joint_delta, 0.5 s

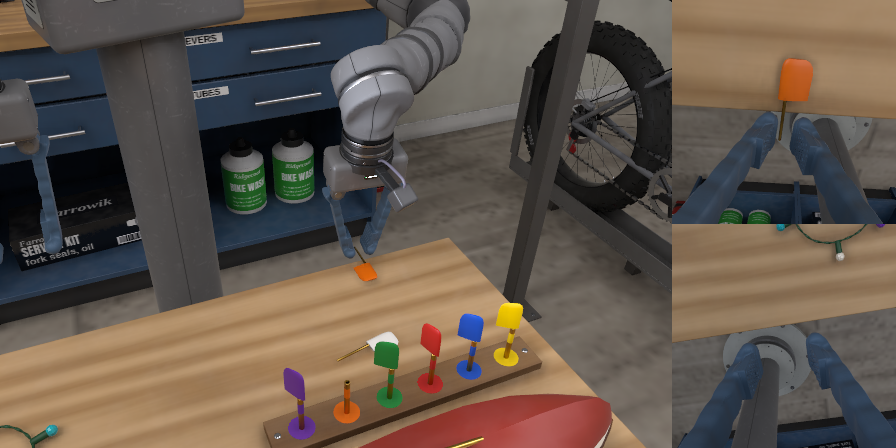R joints 102 64 -105 120 124 -101 101, 440 -299 166, 0 0 -100, -24 -97 0, 40. L joints 61 25 -73 92 112 -124 86, 497 97 21, -12 4 -99, -33 -94 0, 13. Camera 1018 -319 532, -66 48 -58, 59 81 0

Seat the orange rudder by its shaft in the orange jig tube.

R500501500500500501499500 L613309318058918272478500
